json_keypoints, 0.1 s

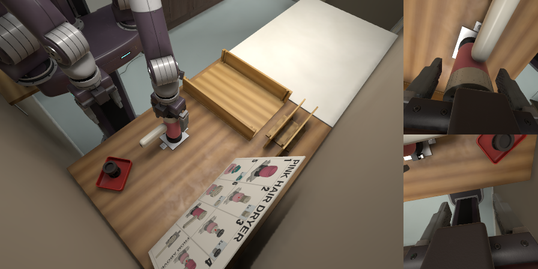R 315 -120 1052, 0 0 -100, 0 -100 0, 72. L 434 24 974, -1 1 -100, -98 -19 0, 94. Base. Camera 752 -204 1551, -31 39 -87, 73 68 5
{"right": {"points": [315.4, -119.6, 1172.1, 315.0, -73.8, 1051.9, 314.7, -166.3, 1052.2]}, "left": {"points": [435.0, 22.6, 1093.8, 378.5, 12.7, 974.0, 490.3, 34.7, 973.6]}, "base": [0.0, 0.0, 0.000]}

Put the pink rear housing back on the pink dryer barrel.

{"right": {"points": [314.8, -119.4, 1172.1, 314.4, -73.8, 1051.9, 314.2, -166.3, 1052.4]}, "left": {"points": [435.6, 23.2, 1127.0, 379.1, 13.3, 1007.1, 491.0, 35.3, 1006.8]}, "base": [0.2, 0.0, 0.000]}
